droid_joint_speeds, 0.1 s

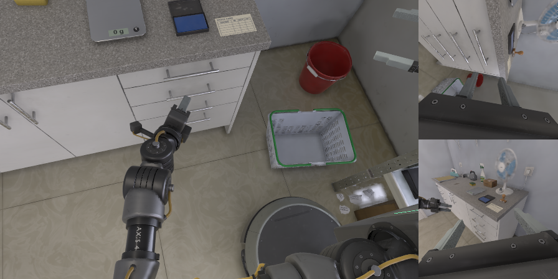R joints 92 24 -49 136 -84 -36 -44, 505 -15 399, 69 67 -26, 72 -66 20, 110. L joints 82 91 -95 112 -15 5 -23, 542 462 172, 78 -44 -44, 25 -43 87, 45. Torso joints 633. Camera 190 528 860, 33 -15 -93, -25 -97 7

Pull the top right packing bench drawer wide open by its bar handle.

[0.01, 0.00, 0.00, 0.01, -0.01, 0.00, 0.03, 0.00, -0.41, -0.56, -0.19, -0.38, 0.76, -0.37, 0.50, 0.59, -0.001]
